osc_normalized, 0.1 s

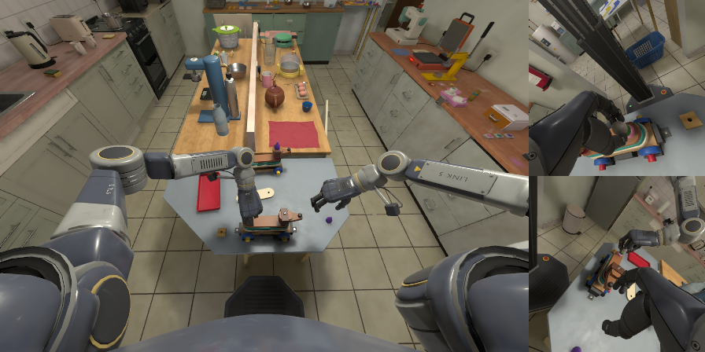R 369 -218 233, 0 1 -100, -1 100 1, 57, tips 15 11 125, 24 82 125, 7 83 125, -10 40 66, -22 39 59. L 367 63 159, 1 0 -100, 98 22 1, 17, tips 15 -30 125, 24 -62 126, 6 -63 126, -10 -40 60, -21 -39 54. Base. Head 0 54. Camera 107 -1 788, 58 0 -82, 0 -100 0

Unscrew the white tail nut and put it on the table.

[0.000, 0.000, 0.000, 0.000, 0.000, 0.000, -0.19, 0.000, 0.000, 0.000, 0.000, 0.000, 0.000, 0.000, 0.000, 0.000, 0.000, 0.000, 0.000, 0.000, 0.000, 0.000, -0.001, -0.002, 0.000, -0.004, 0.001, 0.327, 0.96, 0.000, 0.000, 0.000, 0.000, 0.000, 0.000, 0.000, 0.000, 0.000, 0.000, 0.000, 0.000, -0.003, -0.007, -0.008, 0.000, 0.000, 0.000, 0.000, 0.000]
